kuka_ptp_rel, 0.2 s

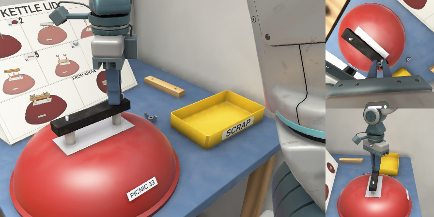R joints -32 17 -46 116 15 53 113, 470 -54 151, -1 0 -100, 72 -70 -1, 14. Torso joints 450. Base. Camera 50 234 408, 62 -61 -49, -70 -72 2

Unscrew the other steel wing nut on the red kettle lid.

PTP_REL {A1 4.12, A2 -1.02, A3 5.05, A4 -0.02, A5 -2.12, A6 -0.34, A7 -22.02}
GRIP(0.3)
